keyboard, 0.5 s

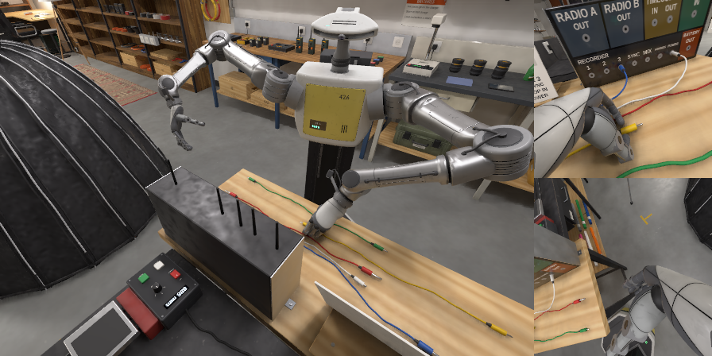R -322 555 950, 81 47 -35, -57 77 -30, 104, tips 9 -10 133, 25 112 135, 7 113 135, -11 113 131. L 126 713 578, -31 92 24, 62 0 79, 9, tips 17 -33 122, 18 -68 123, 7 -47 80, -11 -43 71. Base. Camera 1576, -2 64 77, 100 3 0

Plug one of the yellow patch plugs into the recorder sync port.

L> r1 x9 thumb 1 -7 0 index 1 8 1
